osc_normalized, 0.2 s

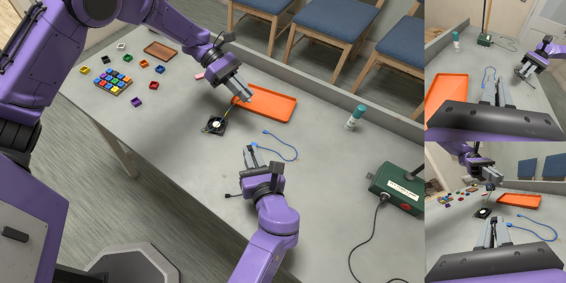R 549 263 82, -7 97 -23, 100 7 0, 12. L 563 416 137, 59 -70 -40, -73 -67 9, 9. Camera 437 -67 645, 3 56 -83, 99 -10 -4

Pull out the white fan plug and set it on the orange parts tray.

[0.000, 0.000, 0.000, 0.000, 0.000, 0.000, 1.00, 0.027, 0.103, -0.001, 0.037, 0.056, 0.213, 0.99]
